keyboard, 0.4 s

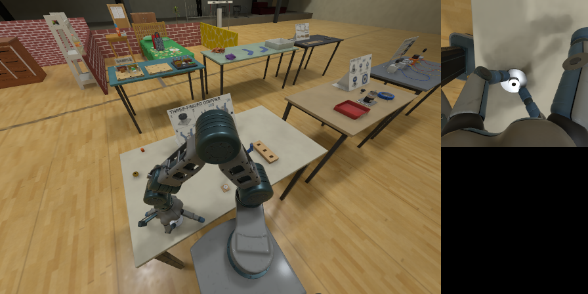R -203 700 222, 0 100 0, 10 0 100, 33, tips 0 -26 158, 124 0 138, 0 26 157, -124 0 138. Base. Head -24 47. Camera 723, 0 73 69, 100 0 0

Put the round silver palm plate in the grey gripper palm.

> f1 x10 thumb 0 5 0 middle 0 -5 0
